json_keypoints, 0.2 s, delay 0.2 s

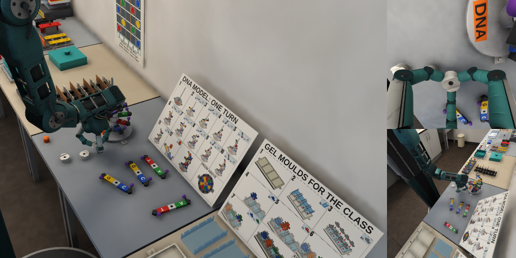R 308 145 35, 0 0 -100, 76 -64 0, 28, tips 0 -24 135, 18 11 136, -19 11 136. Base. Camera -91 -939 1016, 49 63 -61, 83 -56 8
{"arm": {"points": [307.7, 144.9, 155.3, 289.3, 160.3, 35.3, 326.1, 129.3, 35.4], "thumb": [0.0, -23.8, 135.3], "index": [18.2, 10.5, 135.9], "middle": [-19.2, 11.1, 135.6]}, "base": [0.0, 0.0, 0.000]}

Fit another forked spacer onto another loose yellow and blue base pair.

{"arm": {"points": [297.5, 67.4, 154.0, 289.2, 81.6, 33.9, 305.9, 53.0, 34.0], "thumb": [0.0, -20.8, 133.6], "index": [12.4, 6.9, 132.2], "middle": [-13.7, 8.1, 132.7]}, "base": [0.1, 0.0, 0.000]}
